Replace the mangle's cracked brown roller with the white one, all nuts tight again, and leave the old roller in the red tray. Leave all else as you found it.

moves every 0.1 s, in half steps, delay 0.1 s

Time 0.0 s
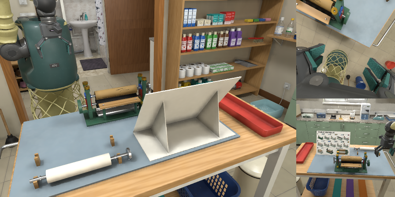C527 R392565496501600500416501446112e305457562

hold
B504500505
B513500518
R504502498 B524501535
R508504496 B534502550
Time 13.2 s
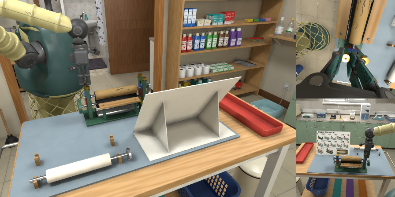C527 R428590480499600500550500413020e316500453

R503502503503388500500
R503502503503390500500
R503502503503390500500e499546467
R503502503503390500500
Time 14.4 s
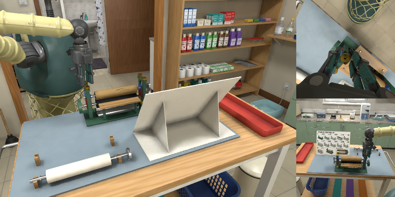C527 R428590480500600500569501572033e316519440

R502500501
R499500502500508500500e500506497
R499500502500546500500e499492504
R500500500500586500500
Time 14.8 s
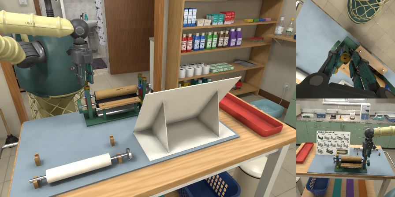C527 R428590480499600500571501571033e316519440

R502498501500606500500e499466520
R500498503500608500500
R500500500498610499500e499464523
R500500500497608500500
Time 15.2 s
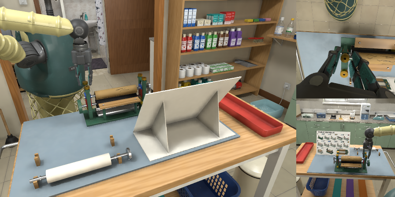C527 R428590480499600501600501497033e315511445

R500500503500610500500e500460528
R500498503500610500500
R500498500500610500500e500454534
R500498500497610500500e503452537
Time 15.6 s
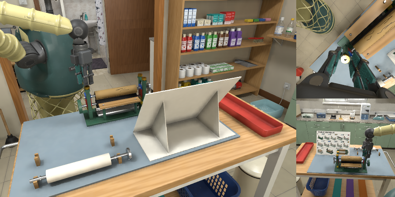C527 R428590480500600501566501425033e315501452

R500500500497612500500
R500498500500616500500e508444549
R500496500500616500500
R500498500497616500500e515440563
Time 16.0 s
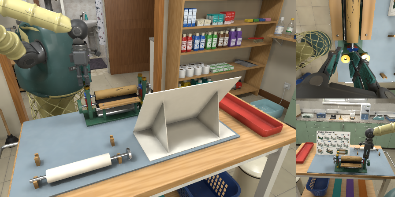C527 R428590480501600501488501401033e317489462

R500500503497620500500
R500498503500620500500e525436576
R500498500500620500500e528436581
R498498499497620500500e535438589
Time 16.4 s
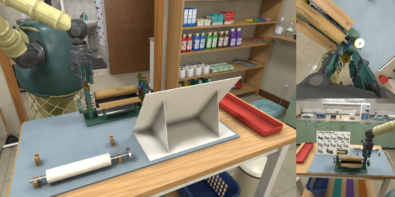C527 R428590480501600500415501447033e322476479

R500500500497620500500
R500498503498620499500e547444602
R500498503500620500500
R500498500500620500500e557458606
